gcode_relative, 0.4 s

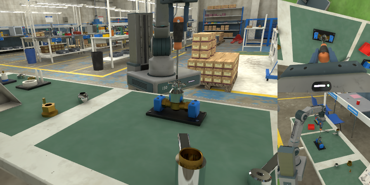R 459 -253 309, -2 2 -100, 72 69 0, 31. Base. Camera 964 -731 325, -80 51 -32, 54 84 -4

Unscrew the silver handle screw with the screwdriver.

G91 G1 X-2.0 Y0.7 Z-3.6 A0.0 B0.0 C0.0 S21.3
